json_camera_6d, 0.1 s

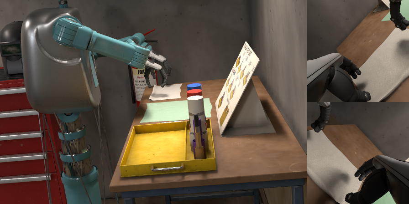R 13 -83 2285, 11 96 27, 99 -11 -2, 46, tips 15 17 125, 21 78 125, 4 78 126. L 37 -137 2471, 11 96 27, -98 6 21, 47, tips 15 -16 125, 21 -78 126, 4 -78 126. Base. Camera 595, -12 -96 -27
{"right": {"position": [0.013, -0.083, 2.285], "rotation": [-0.011, -0.266, 0.964, 0.994, -0.111, -0.020], "gripper": 0.046, "thumb": [0.015, 0.017, 0.125], "index": [0.021, 0.078, 0.125], "middle": [0.004, 0.078, 0.126]}, "left": {"position": [0.037, -0.137, 2.471], "rotation": [-0.186, 0.284, -0.941, -0.976, 0.058, 0.211], "gripper": 0.047, "thumb": [0.015, -0.016, 0.125], "index": [0.021, -0.078, 0.126], "middle": [0.004, -0.078, 0.126]}, "base": [0.000, 0.000, 0.000]}

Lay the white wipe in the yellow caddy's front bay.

{"right": {"position": [0.012, -0.086, 2.296], "rotation": [-0.172, -0.243, 0.955, 0.979, -0.153, 0.137], "gripper": 0.056, "thumb": [0.015, 0.011, 0.124], "index": [0.021, 0.082, 0.125], "middle": [0.004, 0.082, 0.125]}, "left": {"position": [0.045, -0.134, 2.460], "rotation": [-0.349, 0.286, -0.893, -0.930, 0.013, 0.367], "gripper": 0.056, "thumb": [0.015, -0.011, 0.125], "index": [0.021, -0.082, 0.125], "middle": [0.004, -0.082, 0.125]}, "base": [0.000, 0.000, 0.000]}
